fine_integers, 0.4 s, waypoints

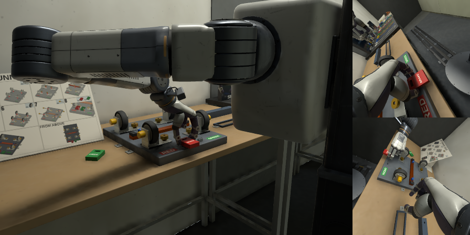R 397 -293 990, 1 0 -100, 45 89 1, 15, tips 15 26 124, 15 68 125, 6 44 75, -10 40 66, -21 39 59. L 348 18 875, 0 0 -100, 16 99 0, 34, tips 15 -21 124, 23 -71 125, 6 -71 125, -10 -42 56, -22 -42 51. Base. Camera -196 636 1164, 66 -70 -25, -73 -68 -2
39655,-29311,99033,7282,30476,76,1550,1517,2555,12405,1508,6814,12525,645,4394,7457,-950,4028,6557,-2132,3903,5931,34833,1761,87519,2515,31275,5,3417,1548,-2142,12421,2342,-7066,12525,569,-7051,12497,-997,-4227,5594,-2195,-4200,5095,0,0,0

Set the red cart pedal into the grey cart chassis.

39649,-29316,99017,7280,30477,77,1513,1514,2565,12405,1470,6805,12531,635,4394,7414,-952,4028,6563,-2098,3914,5909,34807,1757,86457,2512,31275,4,1928,1807,-4958,11596,2186,-5598,12132,618,-5731,11980,-1009,-4247,5582,-2159,-4201,5082,-5,-26,2
